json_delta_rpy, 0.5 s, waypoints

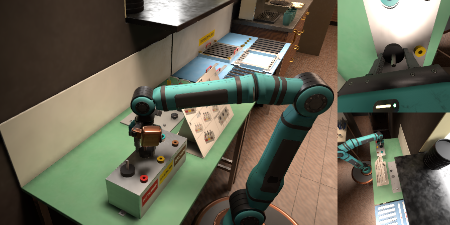R 456 208 947, 0 0 -100, -98 -18 0, 53. Base. Camera -27 892 1666, 41 -73 -54, -86 -51 3

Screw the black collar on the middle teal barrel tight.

{"arm": {"position": {"x": -0.2, "y": -0.8, "z": 0.6}, "rotation": {"roll": 0.0, "pitch": 0.0, "yaw": -71.4}, "grip": 0.39}, "base": {"forward": 0.0, "left": 0.1, "turn_left": 0.0}}
